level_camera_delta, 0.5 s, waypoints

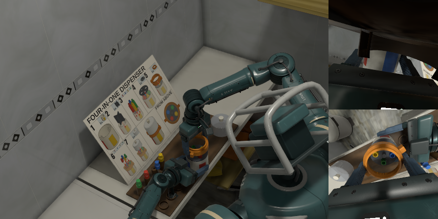R -10 1322 1227, -1 100 1, -72 0 -70, 87. L -14 1411 1217, 63 33 70, -74 0 67, 79. Base. Camera 1450, -6 68 73, 100 9 0

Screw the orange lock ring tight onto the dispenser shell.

R501507494499495501493 L500500500500500500492 B500500500
